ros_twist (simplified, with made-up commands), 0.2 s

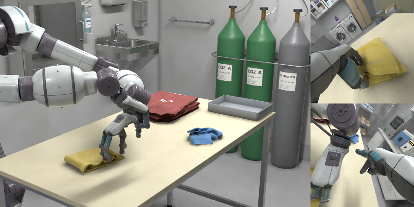R 883 122 155, 0 0 -100, 47 89 0, 0, tips 81 108 104, 24 71 157, 8 54 93. L 761 134 39, 0 -5 -100, 4 100 -5, 70, tips 21 -13 153, 30 -105 154, 6 -102 155. Base. Camera 1885 -1125 764, -56 77 -29, 81 59 0

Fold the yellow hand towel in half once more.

right_twist: {linear: {x: 0.000, y: 0.000, z: 0.000}, angular: {x: 0.00, y: 0.00, z: 0.00}}
right_gripper: {position: 0.000}
right_thumb: {thumb_x: -0.003, thumb_y: 0.002, thumb_z: 0.000}
right_index: {index_x: 0.005, index_y: 0.005, index_z: 0.005}
right_middle: {middle_x: 0.000, middle_y: 0.000, middle_z: 0.000}
left_twist: {linear: {x: -0.002, y: 0.021, z: 0.000}, angular: {x: 0.00, y: 0.00, z: 0.00}}
left_gripper: {position: 0.069}
left_thumb: {thumb_x: 0.000, thumb_y: 0.000, thumb_z: 0.000}
left_index: {index_x: 0.000, index_y: 0.005, index_z: 0.001}
left_middle: {middle_x: 0.000, middle_y: 0.000, middle_z: 0.000}
cmd_vel: {linear: {x: 0.000, y: 0.000}, angular: {z: 0.00}}
